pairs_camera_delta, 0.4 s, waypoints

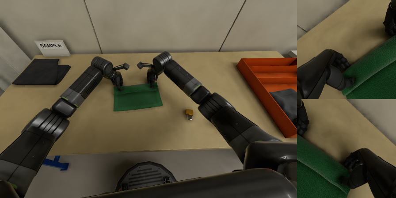R 13 -96 764, -7 75 66, -22 -65 72, 34, tips 15 22 125, 21 72 126, 4 72 125, -13 73 121, -28 74 109. L -172 -75 747, 13 73 67, 5 67 -74, 35, tips 15 -22 124, 21 -72 126, 4 -72 125, -12 -72 122, -28 -74 109. Base. Head -8 52. Camera 586, 0 -59 -81

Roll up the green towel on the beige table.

R: position x=+0 y=+5 z=+4 grip=+1 thumb thumb_x=+0 thumb_y=+0 thumb_z=+0 index index_x=+0 index_y=+0 index_z=+0 middle middle_x=+0 middle_y=+0 middle_z=+0 ring ring_x=+0 ring_y=+0 ring_z=+0 little little_x=+0 little_y=+0 little_z=+0 | L: position x=+1 y=+6 z=+4 rotation rx=+0.0 ry=-0.1 rz=+0.0 grip=+1 thumb thumb_x=+0 thumb_y=+0 thumb_z=+0 index index_x=+0 index_y=+0 index_z=+0 middle middle_x=+0 middle_y=+1 middle_z=+0 ring ring_x=+0 ring_y=+0 ring_z=+0 little little_x=+0 little_y=+0 little_z=+0 | base forward=+0 left=+0 turn_left=+0.0
